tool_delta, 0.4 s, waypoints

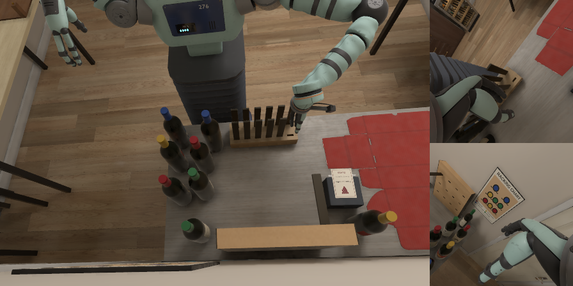R -375 453 461, 0 100 0, 2 0 -100, 81, tips 13 -10 103, 18 89 104, 3 90 105. L 177 873 418, -9 85 -52, 1 -52 -85, 26, tips 13 -20 105, 18 -59 105, 4 -59 105. Base. Camera 1140, -11 91 39, 99 12 0

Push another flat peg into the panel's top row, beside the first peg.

R500500500 L477445490556509496500t500500500m499499499 B500500500
